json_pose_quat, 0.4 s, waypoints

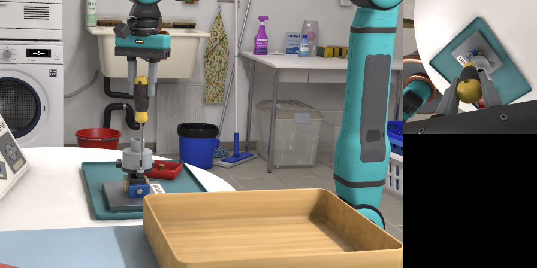R 600 9 982, -1 0 -100, 88 -48 0, 31. Camera 874 1430 1217, -27 -94 -22, -96 27 5
{"arm": {"position": [0.600, 0.009, 0.982], "rotation": [0.001, -0.861, -0.509, 0.003], "gripper": 0.031}}

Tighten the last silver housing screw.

{"arm": {"position": [0.597, 0.009, 0.983], "rotation": [-0.002, -0.501, -0.866, 0.002], "gripper": 0.023}}
